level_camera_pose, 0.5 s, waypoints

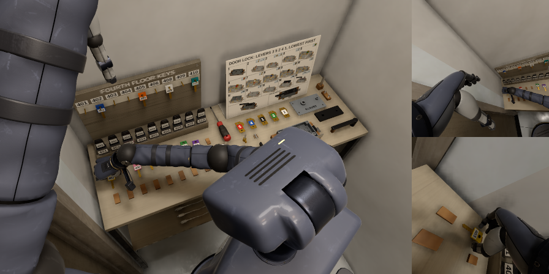R -359 1038 493, -8 95 29, -95 1 -30, 23, tips 15 20 125, 15 73 125, 7 43 74, -10 40 66, -22 39 59. L -176 300 339, 0 100 0, 73 0 -69, 96, tips 15 12 123, 21 -106 124, 4 -106 125, -13 -107 122, -28 -104 102. Base. Camera 1061, 1 84 55, 100 -1 0
R410759373492595529405501470023t500500500i500500500m500500500r500500500l500500500 L456575335500600500573500431096t500500500i500500500m500500500r500500500l500500500 B500500500

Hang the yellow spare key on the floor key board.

R410761373492595529405501470021t500503500i500498500
